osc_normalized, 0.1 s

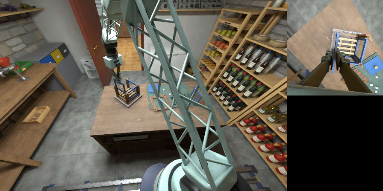R 799 383 1142, 0 0 -100, 71 -70 0, 6. Base. Head -5 47. Camera 60 204 1707, 68 -6 -73, -8 -100 0

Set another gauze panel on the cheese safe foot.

[0.000, 0.000, -0.078, 0.000, 0.000, 0.000, 1.00, 0.000, 0.000, 0.000, 0.000, 0.000]
